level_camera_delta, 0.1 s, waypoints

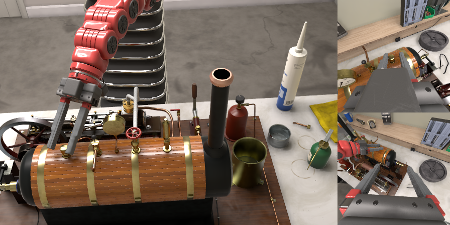R -462 466 645, 48 62 -62, -85 16 -49, 80. L -237 611 503, -28 50 -82, -94 0 33, 32. Camera 1782, -2 72 70, 100 3 0

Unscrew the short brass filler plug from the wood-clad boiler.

R499501499 L508502499501521500500
